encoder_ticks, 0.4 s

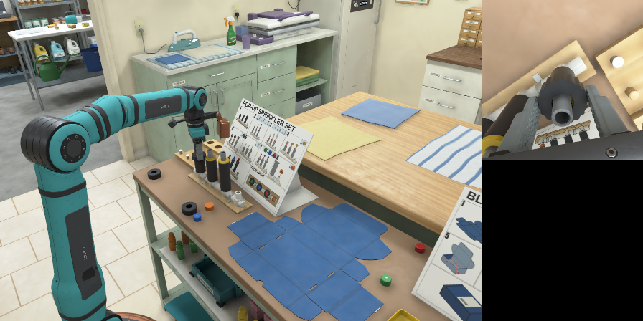R joints -2 3 100 0 78 45, 679 17 112, 0 0 -100, 69 72 0, 53. Base. Camera -327 -784 793, 74 45 -49, 50 -87 -4
2031,2077,3184,2049,2931,2562,53,0,0,2048

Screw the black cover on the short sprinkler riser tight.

2031,2076,3185,2051,2929,3164,40,0,0,2048
